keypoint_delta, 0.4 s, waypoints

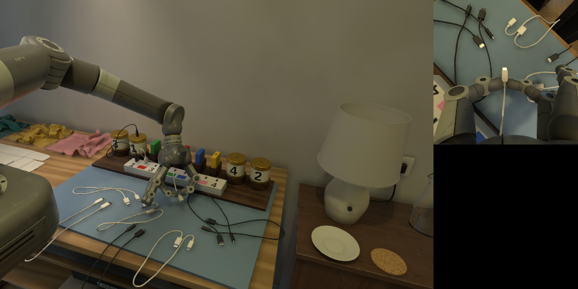R -107 563 730, 15 85 -51, -92 -7 -39, 6, tips 0 -17 158, 30 106 171, 0 12 160, -30 109 169. Base. Camera 627, 2 45 89, 100 -4 0

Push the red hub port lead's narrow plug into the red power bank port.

R501496499496499498506499502t500504498i500491505m500494497r500489506
